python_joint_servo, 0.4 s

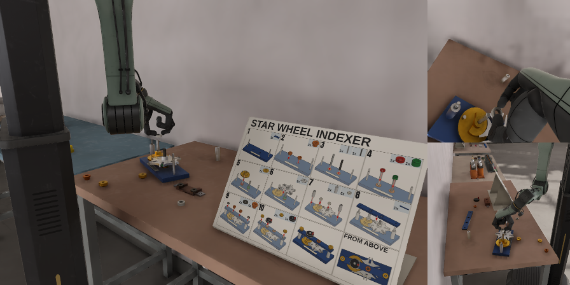R joints -75 -2 110 -37 -99 72, 301 354 123, 1 -1 -100, 99 -11 1, 7, tips 22 37 129, 24 71 131, 8 54 75, -14 51 67. Torso joints 825. Base. Camera -132 -821 442, 48 84 -27, 87 -50 -1
arm.servo_j([-1.305, -0.030, 1.916, -0.652, -1.729, 1.251])
arm.gripper.move(0.007)
arm.move_thumb(0.022, 0.037, 0.129)
arm.move_index(0.024, 0.071, 0.131)
arm.move_middle(0.008, 0.054, 0.075)
arm.move_ring(-0.014, 0.051, 0.067)
torso.move(0.825)
base.move(0.000, 0.000, 0.000)

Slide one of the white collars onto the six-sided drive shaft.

arm.servo_j([-1.314, -0.021, 1.900, -0.644, -1.722, 1.257])
arm.gripper.move(0.000)
arm.move_thumb(0.022, 0.044, 0.126)
arm.move_index(0.025, 0.064, 0.128)
